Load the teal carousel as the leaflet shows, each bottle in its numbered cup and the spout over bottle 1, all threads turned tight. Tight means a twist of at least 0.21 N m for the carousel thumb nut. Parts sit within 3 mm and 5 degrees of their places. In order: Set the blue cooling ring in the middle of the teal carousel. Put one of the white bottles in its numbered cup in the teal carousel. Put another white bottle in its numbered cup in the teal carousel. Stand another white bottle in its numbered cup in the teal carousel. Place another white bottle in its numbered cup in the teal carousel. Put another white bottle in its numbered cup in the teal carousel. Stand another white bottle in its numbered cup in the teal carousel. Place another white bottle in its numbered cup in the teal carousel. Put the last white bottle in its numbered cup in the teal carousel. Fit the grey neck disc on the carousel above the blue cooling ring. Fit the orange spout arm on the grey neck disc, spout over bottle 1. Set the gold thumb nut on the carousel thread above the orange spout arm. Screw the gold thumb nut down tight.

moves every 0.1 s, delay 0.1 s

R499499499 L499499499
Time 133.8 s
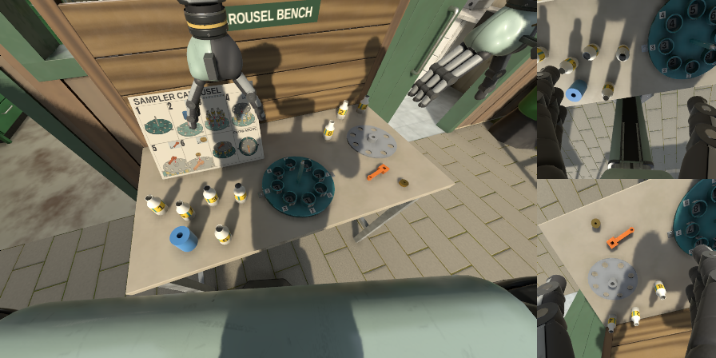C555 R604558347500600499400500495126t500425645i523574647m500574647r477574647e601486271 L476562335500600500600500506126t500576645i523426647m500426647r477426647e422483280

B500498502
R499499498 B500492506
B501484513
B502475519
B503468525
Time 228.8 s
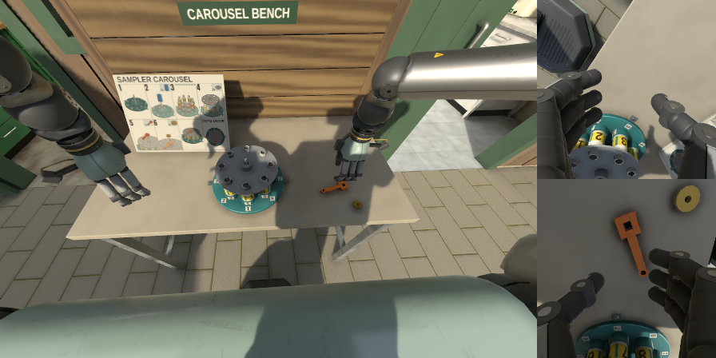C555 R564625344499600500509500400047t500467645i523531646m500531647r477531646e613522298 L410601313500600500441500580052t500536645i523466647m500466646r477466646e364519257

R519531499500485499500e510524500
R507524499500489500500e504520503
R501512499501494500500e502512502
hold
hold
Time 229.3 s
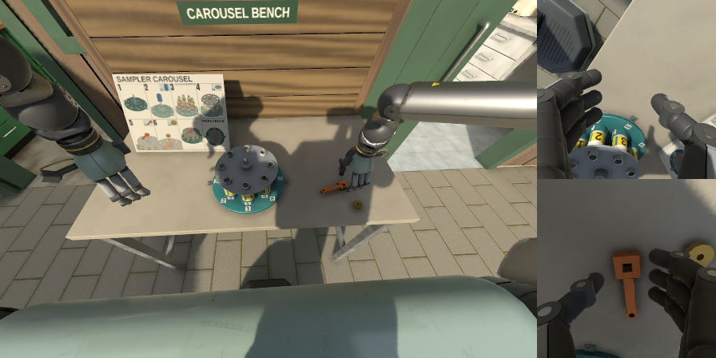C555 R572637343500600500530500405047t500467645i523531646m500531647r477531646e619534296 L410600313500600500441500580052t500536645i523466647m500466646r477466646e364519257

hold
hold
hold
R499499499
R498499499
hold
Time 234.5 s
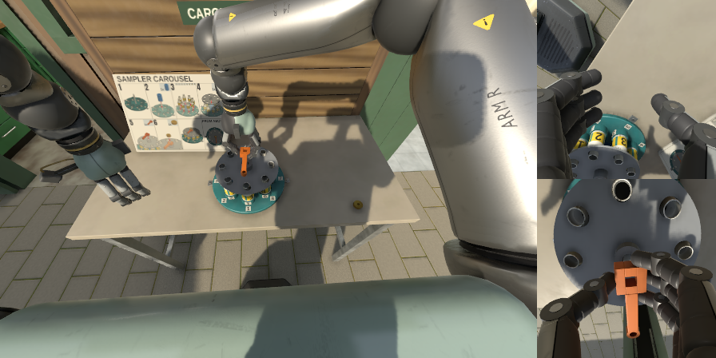C555 R480606350502600500600498506026t500482644i523514645m500525647r477517645e541512312 L410600313500600500441500580052t500536645i523466647m500466646r477466646e365519257

R499511497500497496500
R500511497500498498500
R501509498
R502507499
R502505499
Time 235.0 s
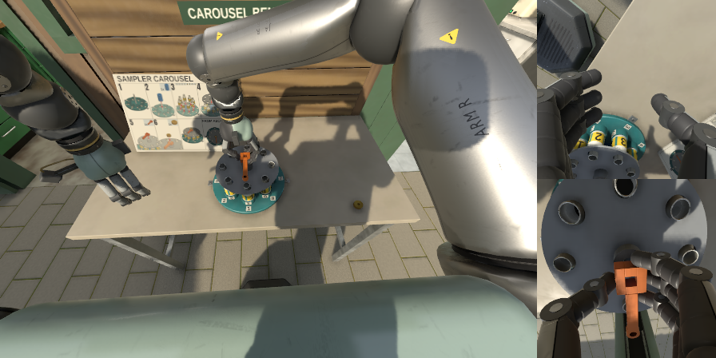C555 R479612349508600500599492510026t500482644i523514645m500525647r477517645e535515312 L410600313500600500441500580052t500536645i523466647m500466646r477466646e365519257

R501504499t500513495i500503501m500482493r500495498
R501504499t500509497i500505502m500484495r500497499
R501505499t500507498i500507502m500486496r500498500
R501506499t500505498m500487496r500499500
R501507498t500505499i500503501m500488497r500500501
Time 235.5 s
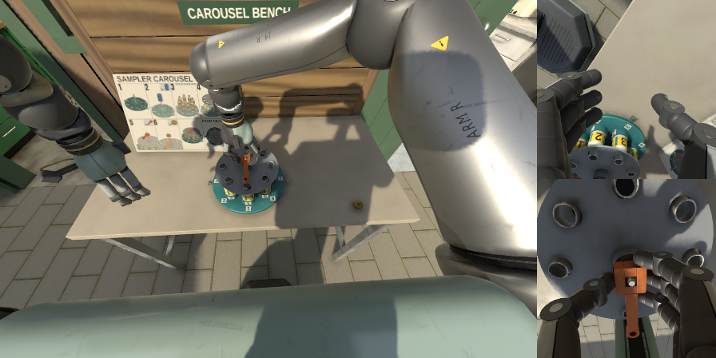C555 R479615349508600500599492510027t500481644i523517646m500525647r477517645e535517313 L410600313500600500441500580052t500536645i523466647m500466646r477466646e365519257

Rt500504499i500501500m500489497r500501500
Rt500504499
Rm500490498
R501500499t500503499
Ri500501500r500501501
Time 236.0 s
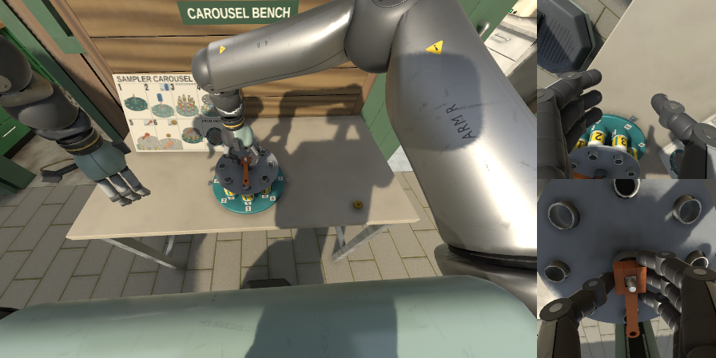C555 R479617349508600500599492510027t500480644i523519646m500526647r477518645e535518314 L410600313500600500441500580052t500536645i523466647m500466646r477466646e365519257

Rt500496502i500505501m500497500r500510503
Rt500476506i500535505m500513503r500539505
Rt500460505i500564496m500534502r500563495
Rt500452499i500570482m500541499r500568482
Rt500463495i500549479m500531497r500547479
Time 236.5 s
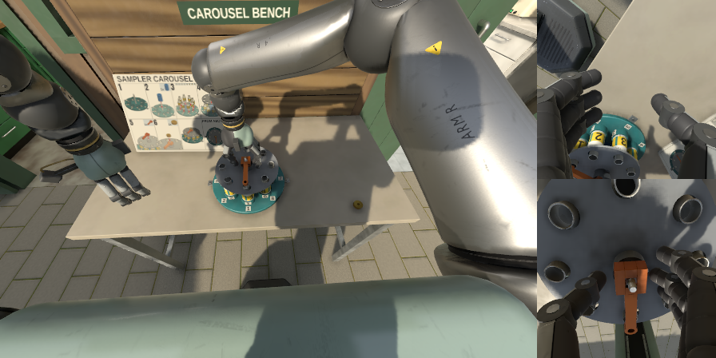C555 R479617349508600499599492510060t500462650i523552652m500539650r477554651e535518314 L410600313500600500441500580052t500536645i523466647m500466646r477466646e365519257

Rt500479495m500519496r500524485
Rt500490497i500510492r500510492
Rt500494498i500504496m500505499
R501498499t500499499m500499500
R501493499t500504499m500494500
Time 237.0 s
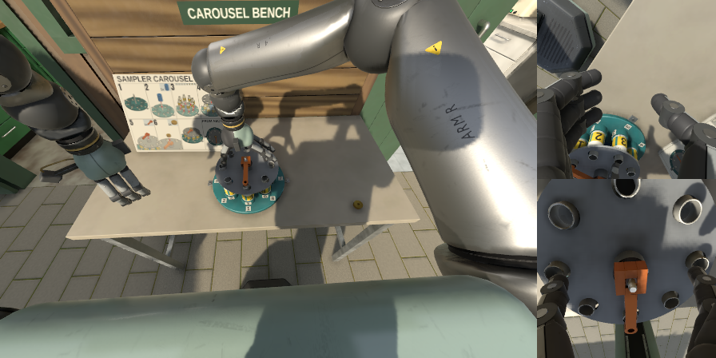C555 R479617349508600500599492510126t500426646i523601630m500573647r477602630e535518314 L410600313500600500441500580052t500536645i523466647m500466646r477466646e365519257

R502486498t500507499m500491500
R504478498t500509499m500490499
R508472497t500510500m500490500
R517473494t500509500m500490500
R526477492t500507500m500489500
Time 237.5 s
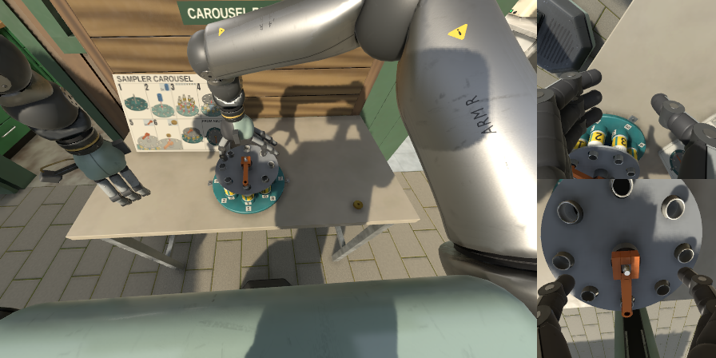C555 R480609349508600500599492510107t500436645i523602629m500560647r477602629e537513312 L410600313500600500441500580052t500536645i523466647m500466646r477466646e365519257

R533488490500500501500t500506500m500489500
R537499489t500506500m500489500
R538507490t500507500m500489500e535496501
R536511490t500508500m500488500
R534513489t500509500m500488500
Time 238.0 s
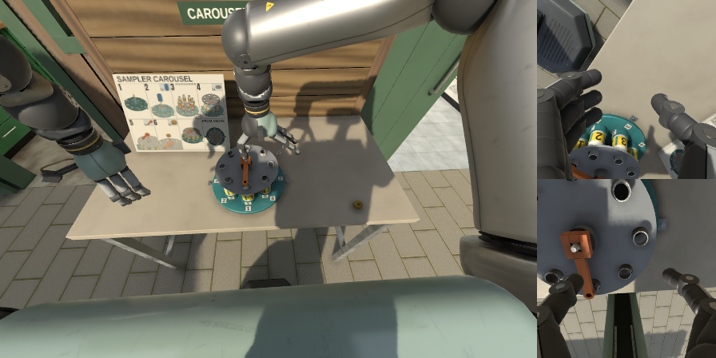C555 R497604344507600500599493510081t500445645i523602629m500544647r477602629e556507311 L410600313500600500441500580052t500536645i523466647m500466646r477466646e364519257

R535514489t500509500m500489500
R536513490t500509500m500495500
R537513490500501501500t500509500m500496500
R536513490t500509500m500498500
R536513490t500510500
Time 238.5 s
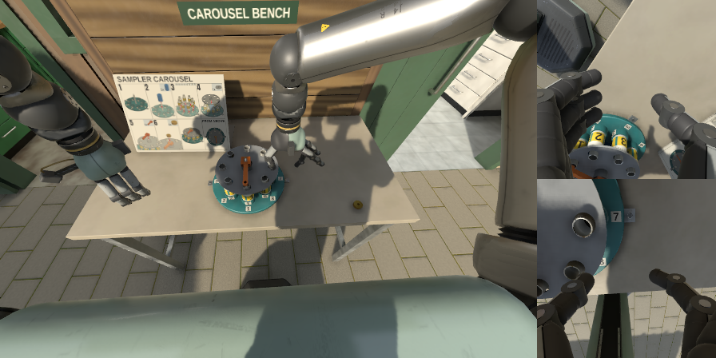C555 R516612339507600500599493510056t500457646i523602629m500531647r477602629e574509311 L410601313500600500441500580052t500536645i523466647m500466646r477466646e364519257

R535512489t500502499m500496499
R535512489t500508498i500498502m500486496r500497503
R535513490t500503500i500500501m500501500r500501500e528505491
R535513490500500501500t500503500m500500501r500501500e528505489
R535512490m500507502e531510489
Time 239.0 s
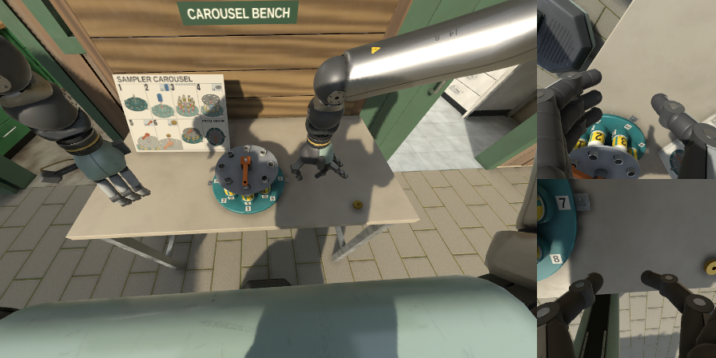C555 R535619334506600500599494510038t500467645i523602630m500523645r477602630e591512307 L410600313500600500441500580052t500536645i523466647m500466646r477466646e364519257

R536513490t500501500e535520490
R535513490e533521489
R536513490501500500500
R535513490
R535513489
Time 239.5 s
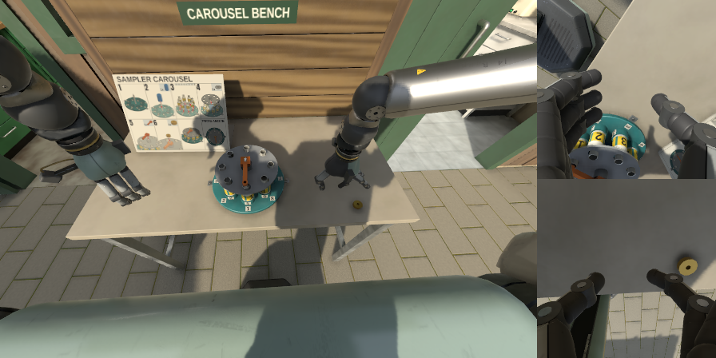C555 R554627329505600500599495510044t500468645i523602629m500529647r477603629e610521299 L410600313500600500441500580052t500536645i523466647m500466646r477466646e364519257

R535513490500500500500e530521480
R535513490e528523479
R532512491
R528510492
R521507493500500500500
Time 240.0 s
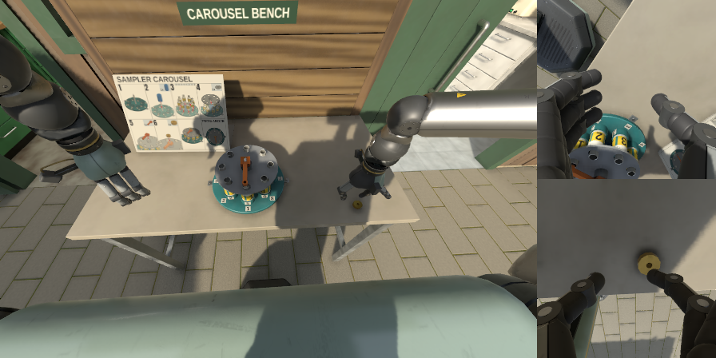C555 R572634324504600500599496510044t500468645i523602629m500529647r477603629e625530288 L410600313500600500441500580052t500536645i523466647m500466646r477466646e364519257

R514504495
R507502497
hold
hold
hold
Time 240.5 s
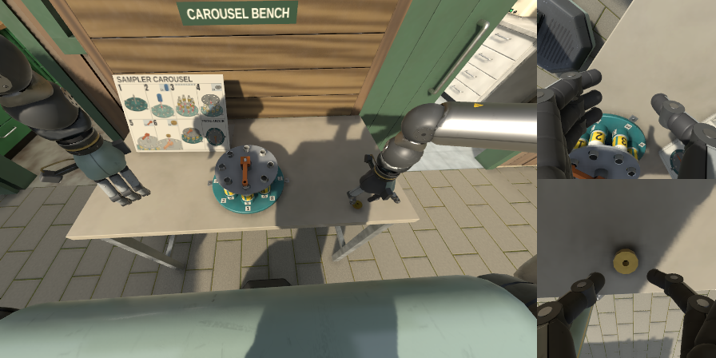C555 R579637322504600500599496510044t500468645i523602629m500529647r477603629e630534282 L410600313500600500441500580052t500536645i523466647m500466646r477466646e364519257

hold
hold
R499499499
hold
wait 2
R501508500500502500500e502509502
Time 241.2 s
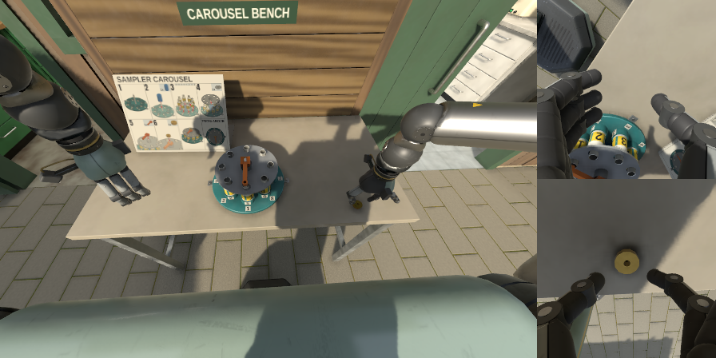C555 R579636322504600500599496510044t500468645i523602629m500529647r477603629e629534283 L410600313500600500441500580052t500536645i523466647m500466646r477466646e364519257

R503517500501504500500t500502500m500498500e502516503
R503521500t500505500m500495500e501514504
R501518500t500508500m500495500e500512504
R500510499t500505500m500495500
Rt500505500m500495500
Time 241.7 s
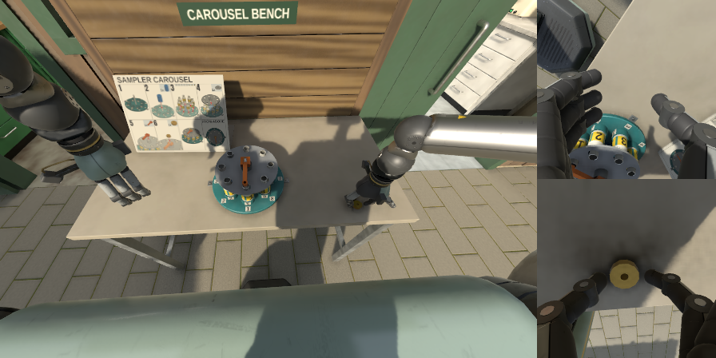C555 R580645322504600501600496507036t500472645i523602629m500526647r477603629e630540284 L410601313500600500441500580052t500536645i523466647m500466646r477466646e364519257

R501501499500500500500t500504500m500495500
Rt500505500
R499500499t500506499m500491497r500499501
R491496501500498500500t500516495i500496503m500476490r500495504
R480490505500496500500t500523490i500494505m500465482r500494505
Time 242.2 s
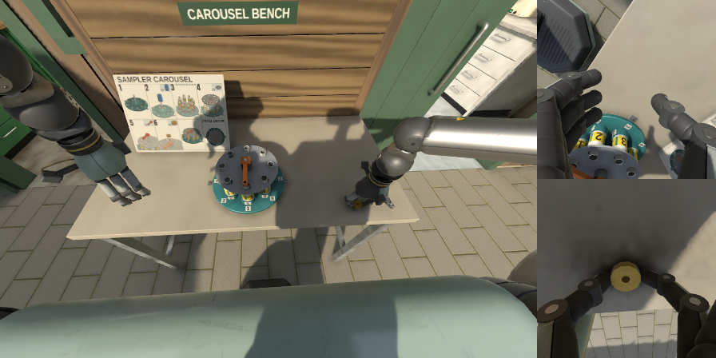C555 R579645323504600500600496507028t500476645i523602629m500522647r477603629e630541284 L410601313500600500441500580052t500536645i523466647m500466646r477466646e364519257

R467482508500494499500t500517494i500494505m500474489r500494505
R457476510500493499500t500510497i500494505m500485495r500494505
R452474511500492500500t500507498i500494505m500487496r500494505
R451473511500491500500t500509497i500493505m500485495r500493505e462479530
R451474511500491500500t500510496i500493504m500483493r500493504e461477527
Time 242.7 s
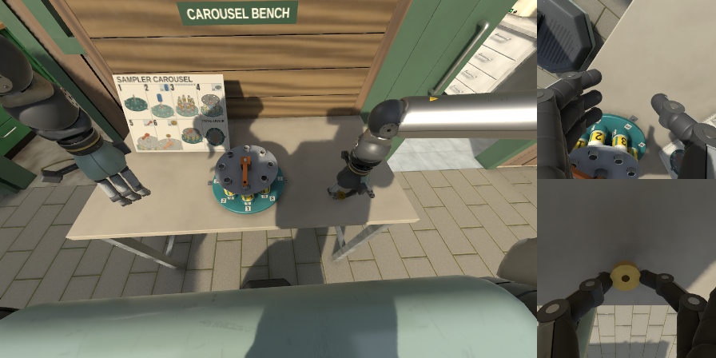C555 R561636327504600501598496518026t500477645i523594636m500520646r477594636e618534297 L410601313500600500441500580052t500536645i523466647m500466646r477466646e364519257

R453475512500492501500t500512496i500496503m500482493r500493504
R454475512500492501500t500513496i500495503m500480492r500493504
R452474512500491500500t500514495m500478491r500493504e457481518
R452474511500491500500t500516495i500500499m500477491r500494503e452473513
R452474511500491500500e453474509
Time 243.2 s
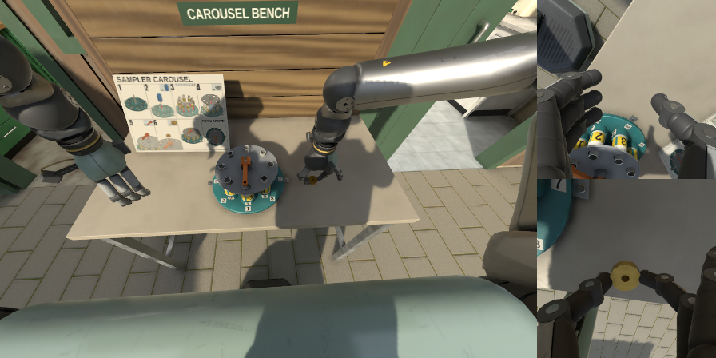C555 R534622335504600501594496534025t500477644i523583643m500519646r477583643e595522310 L410600313500600500441500580052t500536645i523466647m500466646r477466646e364519257

R453474511500491500500r500497501e455481507
R452474512500491501500
R454475512501492501500t500514495m500479491r500498501
R453474512501492501500t500513496m500480492
R453474511500491500500e448481493
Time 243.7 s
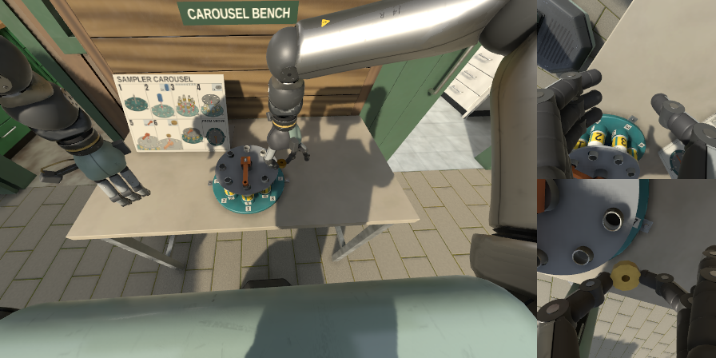C555 R508608342504600502587496549025t500477644i523583644m500520646r477578645e571512313 L410601313500600500441500580052t500536645i523466647m500466646r477466646e364519257

R453477511500491500500e446482490
R454488511501491500500m500481493e449495494
R460502510500492501500e456507499
R476514507500494501500t500512496e472513503
R492520503501496501500m500482493
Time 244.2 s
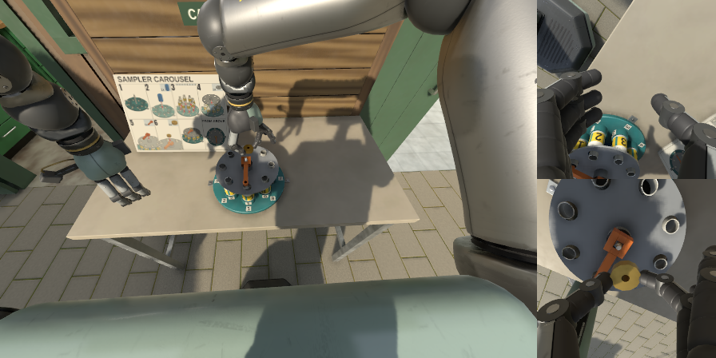C555 R483601348504600502578496563025t500477645i523583643m500520646r477577645e544507310 L410601313500600500441500580052t500536645i523466647m500466646r477466646e365519257

R501514499
hold
Rt500508498i500505497m500487496
Rt500505499m500492498
R501500500i500506496r500502499
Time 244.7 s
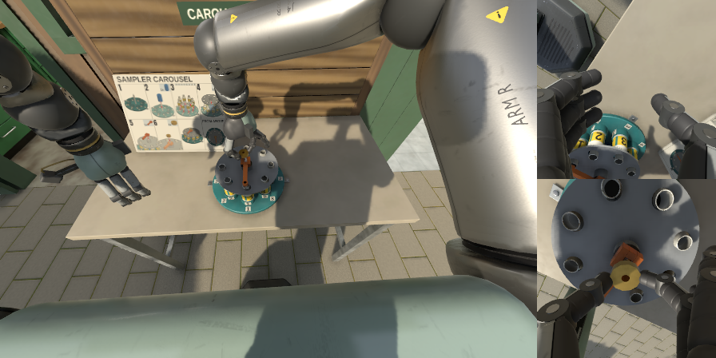C555 R480606349503600503575496565025t500477645i523584643m500520646r477577645e542510312 L410600313500600500441500580052t500536645i523466647m500466646r477466646e364519257

R503504500r500503499
R504508500i500504497m500492497r500503498
R504509499t500505498i500504497r500503498
R502507499i500505497m500493498r500503498
R501504499m500492498
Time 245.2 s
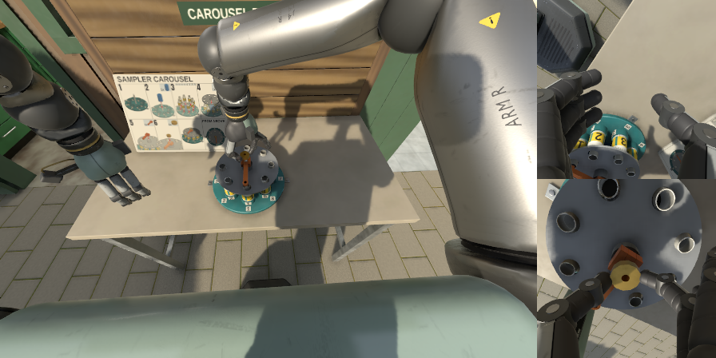C555 R481610349503600503576496565027t500476645i523586642m500520647r477580644e542512313 L410601313500600500441500580052t500536645i523466647m500466646r477466646e365519257

Rt500506498m500491497
Rt500507498i500502499m500490497r500499501
R501498499r500497502
Ri500499500m500489496
Rr500497501
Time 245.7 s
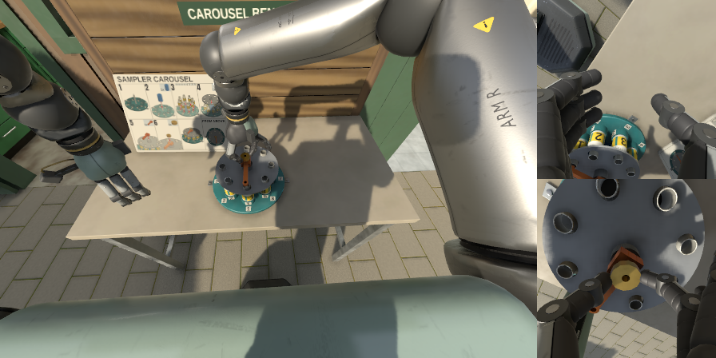C555 R481611349503600503576496565026t500476645i523590639m500521647r477581643e542513313 L410601313500600500441500580052t500536645i523466647m500466646r477466646e365519257

Ri500498501m500489497r500498501
R502499499i500494503
hold
Ri500494503r500499500
Ri500495503
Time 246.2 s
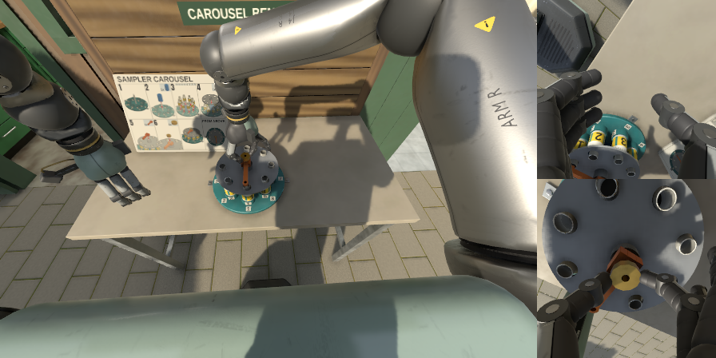C555 R481611349503600503576496565026t500476645i523584642m500520647r477578645e542513313 L410601313500600500441500580052t500536645i523466647m500466646r477466646e365519257

Ri500495502m500490497
Ri500497501
R501501498r500501500
R501502498t500506498
R501502499m500491497
